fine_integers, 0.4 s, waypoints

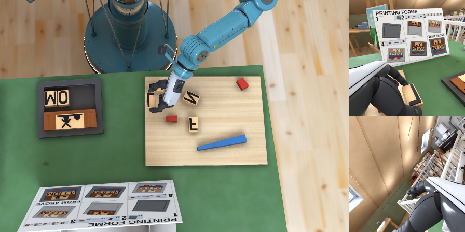R 550 -9 529, 64 77 1, 77 -64 1, 96, tips 15 -12 123, 21 106 124, 4 106 125. L 474 334 103, 27 -54 -79, -87 -50 4, 29, tips 15 -15 124, 15 -75 125, 7 -45 63. Base. Camera 906 518 1492, -29 -7 -96, -42 91 6
55025,-918,52939,-16850,-8043,-17101,9600,1505,-1204,12307,2121,10565,12425,406,10634,12532,47412,33438,10264,23296,-13281,7569,2944,1524,-1531,12436,1542,-7498,12537,657,-4452,6305,0,0,0

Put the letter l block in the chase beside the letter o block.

55018,-914,52924,-16837,-8051,-17095,9600,1500,-1198,12309,2123,10560,12426,403,10630,12534,51024,21804,9714,23005,-13174,7092,1405,1617,-2977,12241,1664,-6187,12262,657,-4455,6296,-3,10,1
